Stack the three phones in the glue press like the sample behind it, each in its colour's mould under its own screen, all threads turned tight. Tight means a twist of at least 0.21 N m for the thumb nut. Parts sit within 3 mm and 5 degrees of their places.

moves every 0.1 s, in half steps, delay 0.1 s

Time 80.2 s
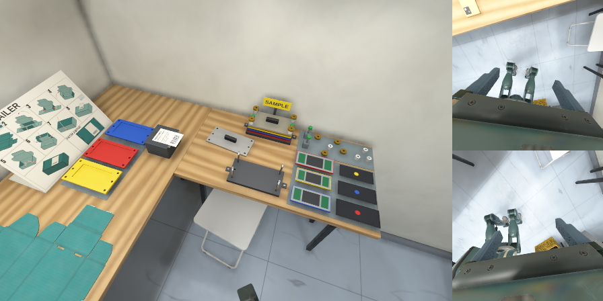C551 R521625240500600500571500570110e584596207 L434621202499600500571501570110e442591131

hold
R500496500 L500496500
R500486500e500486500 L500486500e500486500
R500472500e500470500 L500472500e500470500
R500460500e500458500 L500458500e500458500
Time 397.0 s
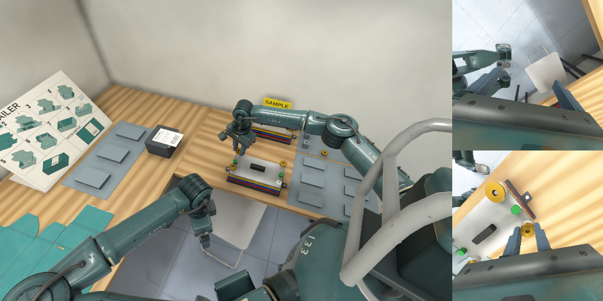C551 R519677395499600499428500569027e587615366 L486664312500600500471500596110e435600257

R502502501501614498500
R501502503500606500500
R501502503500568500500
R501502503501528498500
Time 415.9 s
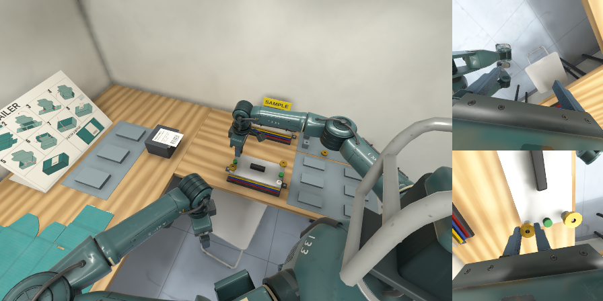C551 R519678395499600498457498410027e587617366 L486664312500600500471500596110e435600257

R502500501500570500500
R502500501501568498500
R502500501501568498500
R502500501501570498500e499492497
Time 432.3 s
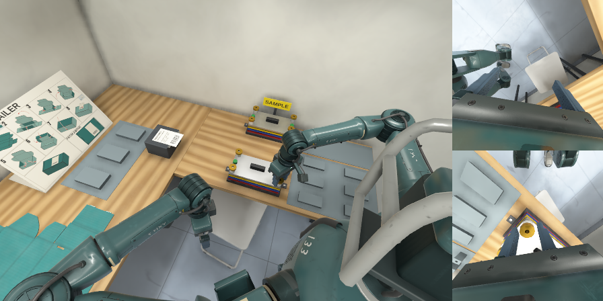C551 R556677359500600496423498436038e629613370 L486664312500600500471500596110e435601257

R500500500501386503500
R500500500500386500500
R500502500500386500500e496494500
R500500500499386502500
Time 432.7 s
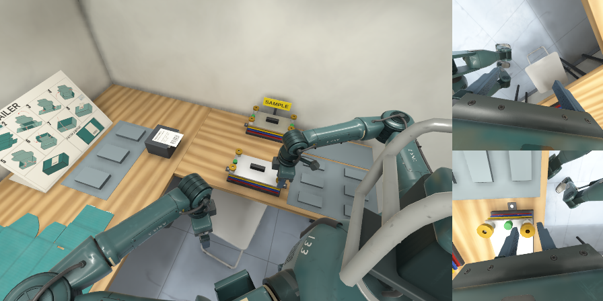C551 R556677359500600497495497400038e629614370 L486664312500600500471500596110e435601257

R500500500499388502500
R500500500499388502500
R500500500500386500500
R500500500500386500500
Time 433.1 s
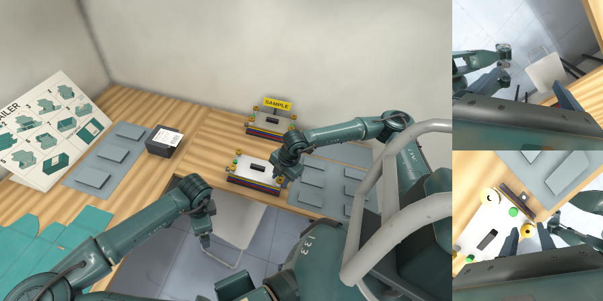C551 R556677359500600496570498428038e629614370 L486664312500600500471500596110e435601257

R500500500499386502500
R500500500499386502500
R500500500501386503500e498494499
R500500500501386503500
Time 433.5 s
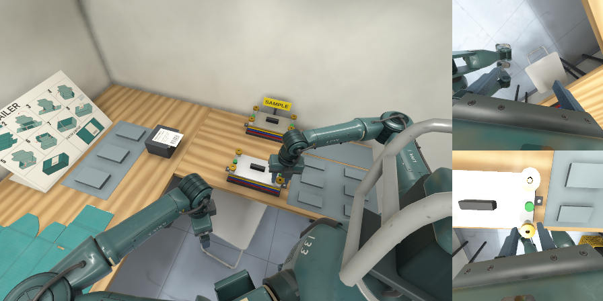C551 R556677359500600496600500502038e629615370 L487664312500600500471500596110e435601257

R500500500500386500500
R500500500500386500500
R500500500500388500500
R500500500499388502500
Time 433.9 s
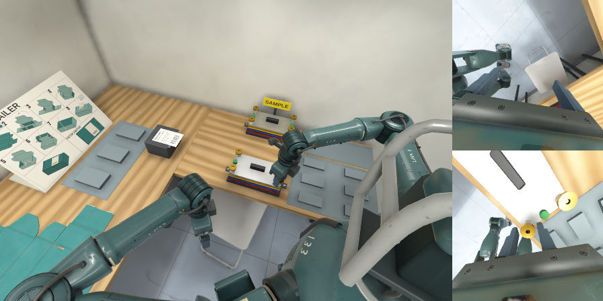C551 R556677359500600497566503575038e629615370 L486664312500600500471500596110e435601257

R500500500499394502500
R500500500502432501500
R500500500502474501500
R500500500
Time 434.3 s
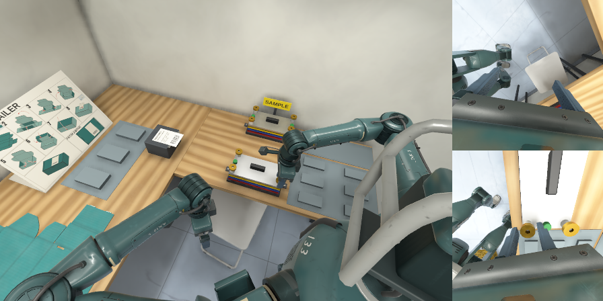C551 R556677359500600497512503599038e629616370 L486664312500600500471500596110e435601257

hold
R500500500498508499485
R500500500498546499500e496492500
R500500500501586498500
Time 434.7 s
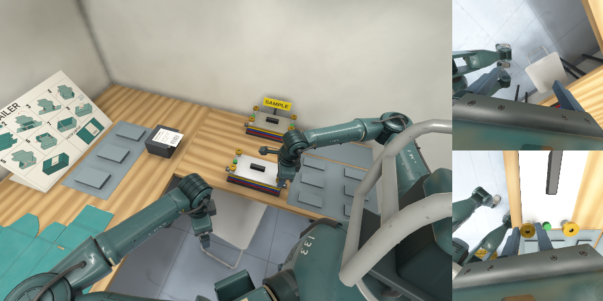C551 R556677359500600496517504599029e629616370 L486664312500600500471500596110e435601257

R500500500501608498500
R500500500500612500500
R500500500500614500494
R500500500501614498500e496494500
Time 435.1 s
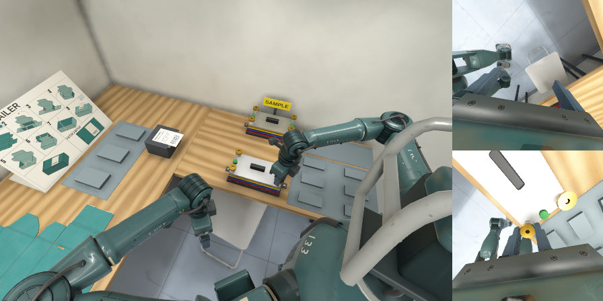C551 R556677359500600497580502559028e629615370 L487664312500600500471500596110e435600257

R500500500499614497500
R500500500499614497500
R500500500501614498500
R500500500501614498500e496494500
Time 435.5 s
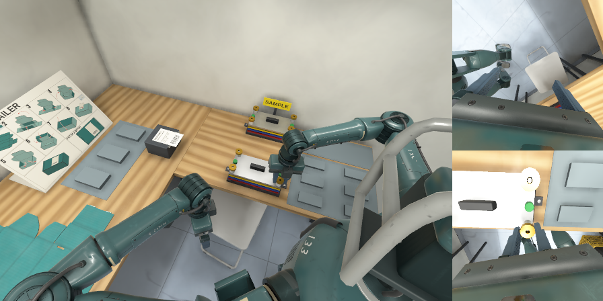C551 R556677359500600496600500492028e629615370 L487664312500600500471500596110e435600257

R500500500501614498500
R500500500500614500500
R500500500498614499500
R500500500498614499500e498492499
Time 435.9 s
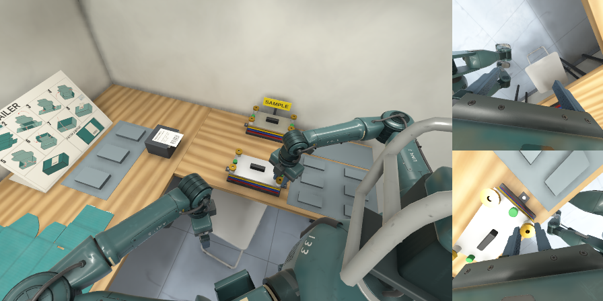C551 R556677359500600497553498415028e629614370 L486664312500600500471500596110e435600257

R500500500501614498500
R500500500501614498500
R500500500500614500500
R500500500500614500500
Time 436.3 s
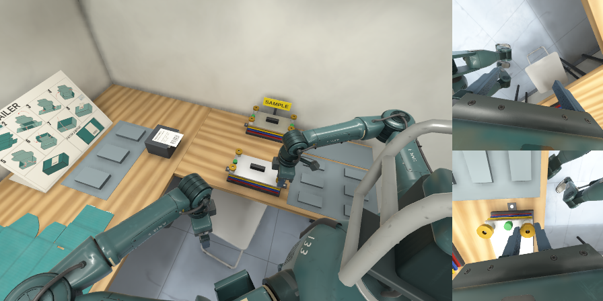C551 R556677359500600497474497403028e629613370 L486664312500600500471500596110e435601257

R500500500501614498500e497496501
R500500500499614497500
R500500500498614499500
R500500500501614498500e500492500
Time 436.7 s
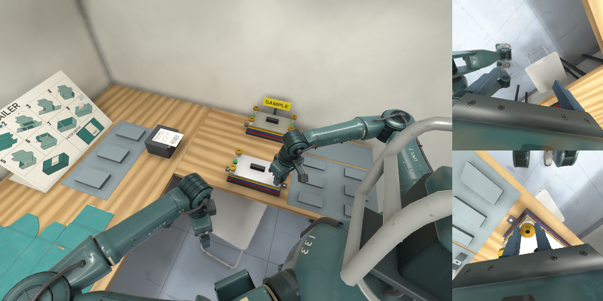C551 R556677359500600497417498445028e629613370 L486664312500600500471500596110e435600257

R500500500501614498500
R500500500501614498500
R500500500499614497500
R500502500499614497500
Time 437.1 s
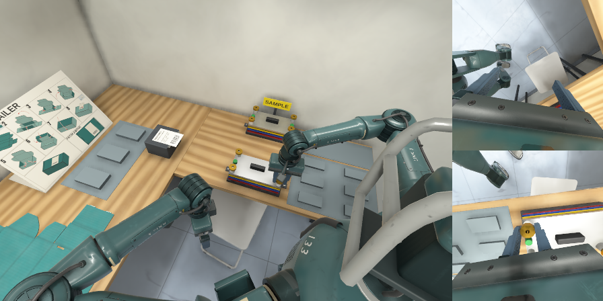C551 R556677359499600497403500523028e629612370 L487664312500600500471500596110e435600257

R500502500499614497500e496494500
R500502500498606499500
R500502500500568500500
R500500500500528500500
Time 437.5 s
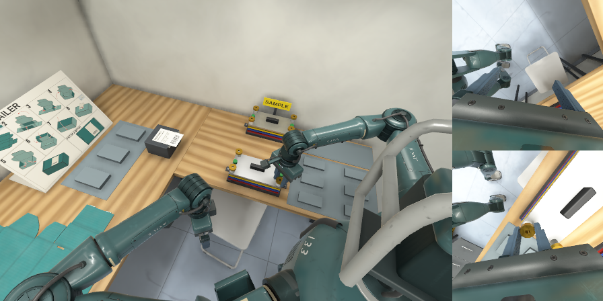C551 R556677359500600497455503589028e629612370 L486664312500600500471500596110e435601257

hold
hold
R500500500500454500510
R500500500500408500500
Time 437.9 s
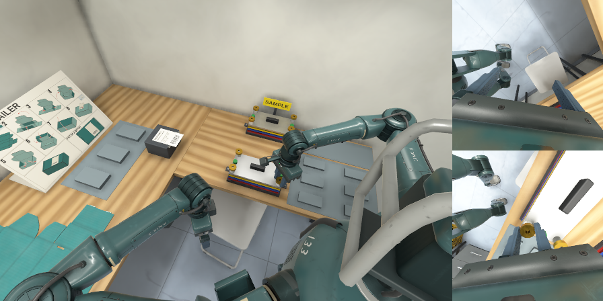C551 R556677359500600497458503591030e629612370 L486664312500600500471500596110e435601257

R500500500500388500500
R500502500500386500500e502500501
R500500500499386502500
R500500500499386502500
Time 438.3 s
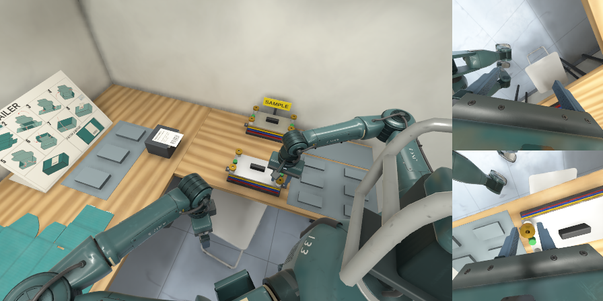C551 R556677359500600497405501532038e629613370 L486664312500600500471500596110e435601257

R500500500500386500500
R499500502502386501500
R500500500501386503500
R500500500499386502500e504500500
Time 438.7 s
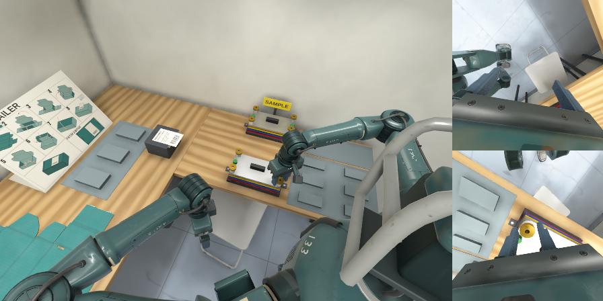C551 R556677360500600497412499453038e629613370 L486664312500600500471500596110e435600257

R500500500500386500500
R500500500500386500500
R500500500499386502500
R500500500499386502500
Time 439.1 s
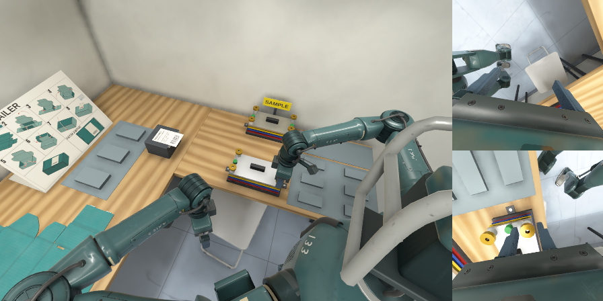C551 R556677359500600497475497403038e629614370 L486664312500600500471500596110e435600257

R500500500499388502500e498494499
R500500500500386500500
R500500500502386501500
R500498500499386502500
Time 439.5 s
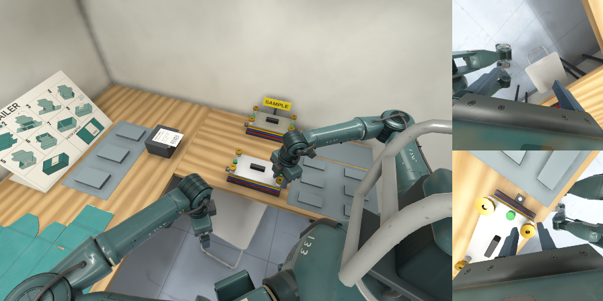C551 R556677359500600497554497416038e629613370 L486664312500600500471500596110e435601257

R500500500499388502500
R500500500499386502500
R500500500500386500500
R500500500500386500500
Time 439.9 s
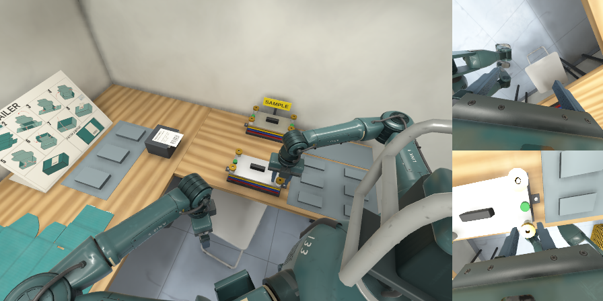C551 R556677359500600497596499472038e629615370 L486664312500600500471500596110e435601257

R500500500499386502500e500496500
R500500500499386502500
R499500502501386503500
R500502500502386501500
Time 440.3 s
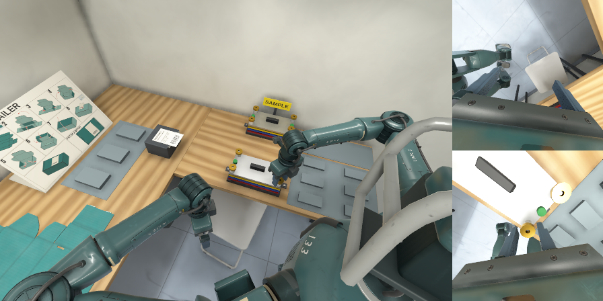C551 R556677359500600496580502560038e629614370 L487664312500600500471500596110e435600257

R500500500500386500500
R500500500500394500500
R500500500499432502500
R500500500500474500500
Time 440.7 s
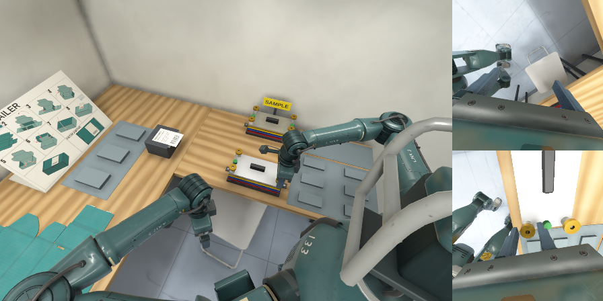C551 R556677360500600497516503599038e629615370 L486664312500600500471500596110e435600257

hold
R500500500
R500500500500508500485
R500500500500546500500
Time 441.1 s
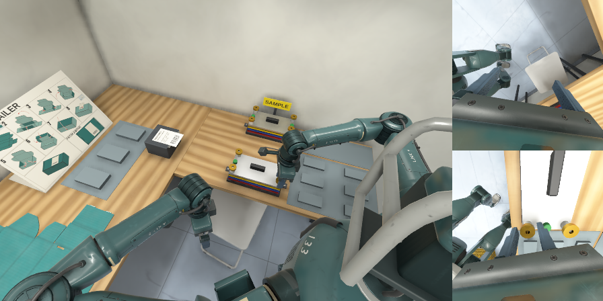C551 R556677360500600497511503599038e629615370 L486664312500600500471500596110e435600257

R500500500500588500500e498492499
R500500500500610500500
R500500500501614498500
R500500500501614498495
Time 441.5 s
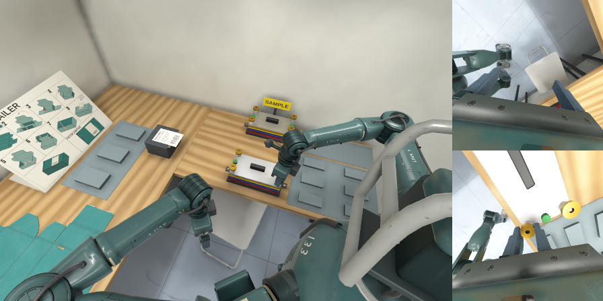C551 R556677360500600497559503581027e629615370 L486664312500600500471500596110e435601257

R501500498501614498500
R501500498501614498500e502498501
R501500498499614497500
R501500498498614499500e498490499
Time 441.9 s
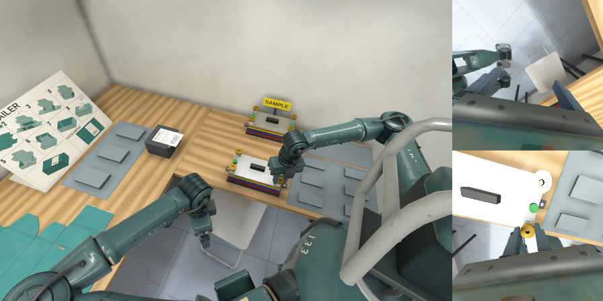C551 R556677360499600497600501501027e629615370 L486663312500600500471500596110e435600257

R498500499499614497500
R498500499499614497500
R498500499498614499500
R498500499500614500500
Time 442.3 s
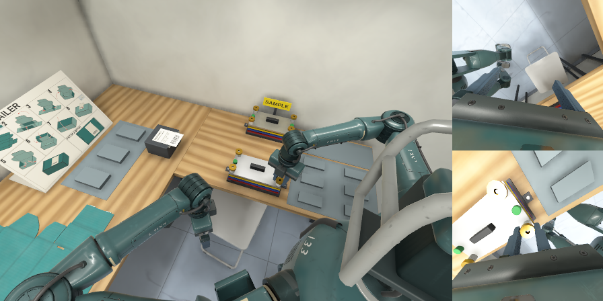C551 R556677360500600497569498428027e629614370 L487664312500600500471500596110e435601257

R498500499498614499500
R498500499498614499500e496494500
R498500499499614497500
R498502499499614497500
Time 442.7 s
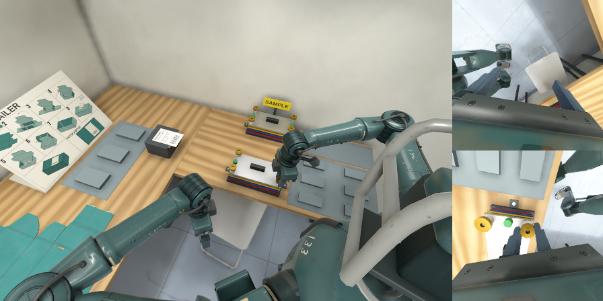C551 R556677359500600497504497400027e629614370 L487664312500600500471500596110e435601257

R497502501500614500500
R497502501500614500500e500498500
R499502502501614498500
R499502502501614498500
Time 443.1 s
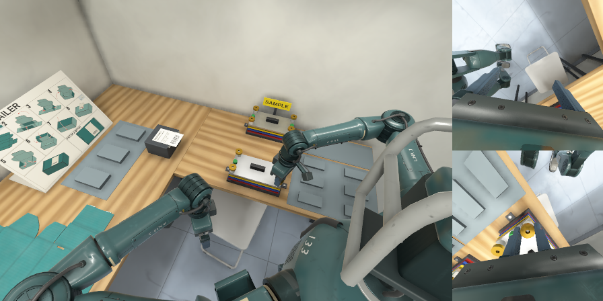C551 R556677359500600497423498436027e629613370 L487664312500600500471500596110e435600257

R499502502501614498500e496496500
R499502502501616498500
R499502502499614497500
R499502502499614497500
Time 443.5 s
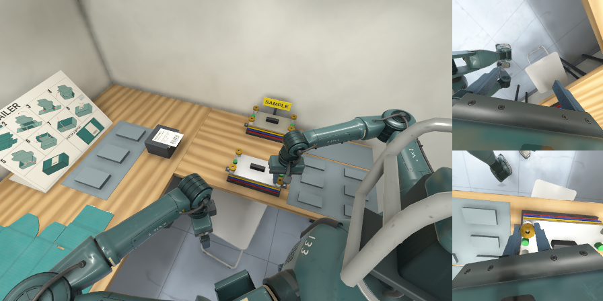C551 R556677359499600497400499503027e629613370 L487664312500600500471500596110e435600257

R499502502499614497500e496492500
R499502502499614497500
R502502501499608497500
R502502501499568497500
